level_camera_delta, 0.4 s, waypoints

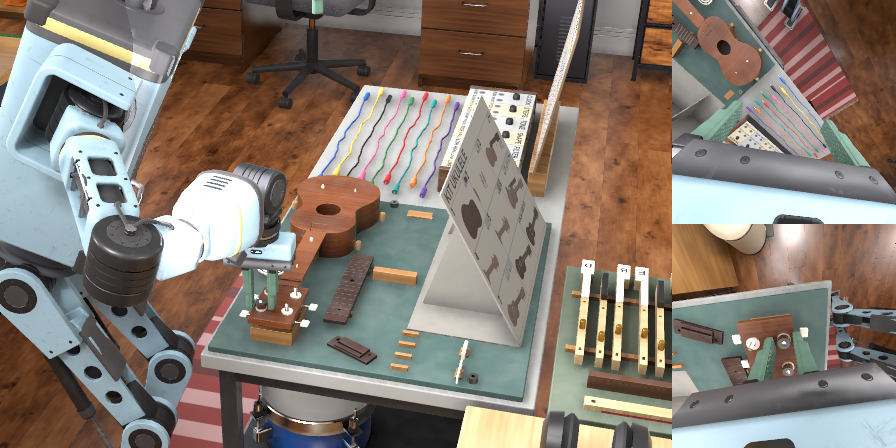R -113 996 1495, 0 100 0, -99 0 15, 26. L -52 668 2068, 0 100 0, -39 0 92, 110. Base. Camera 1878, 1 49 87, 100 -1 0

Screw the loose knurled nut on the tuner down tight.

R500499500500405500500 L500500500 B500500500
